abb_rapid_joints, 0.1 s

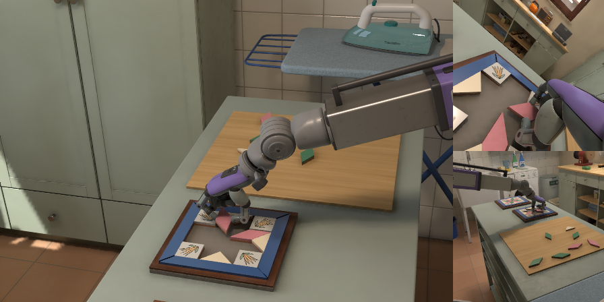R joints -18 74 171 -11 -38 18, 755 218 23, 0 0 -100, 99 11 0, 10, tips 17 25 105, 17 69 105, 7 33 73, -8 29 66, -17 31 59. Torso joints 706. Base. Camera 286 1260 814, 35 -80 -48, -92 -38 -4
MoveAbsJ [-17.7,73.8,170.8,-11.1,-37.7,18.1], vmax, fine, tool0;
g_MoveTo 10.4;
Set_thumb [17.1,25.2,104.6];
Set_index [17.4,68.8,105.2];
Set_middle [7.0,32.5,72.9];
Set_ring [-7.6,29.3,66.2];
Set_little [-17.0,30.5,58.6];
Set_torso [706.5];
Set_base [0.0,0.0,0.0];

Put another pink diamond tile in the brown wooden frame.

MoveAbsJ [-17.8,73.5,171.4,-11.8,-37.5,18.8], vmax, fine, tool0;
g_MoveTo 0.0;
Set_thumb [17.2,29.4,103.0];
Set_index [17.5,64.2,103.5];
Set_middle [7.1,32.5,73.5];
Set_ring [-7.8,29.6,65.1];
Set_little [-16.4,30.5,59.1];
Set_base [0.0,0.2,0.0];
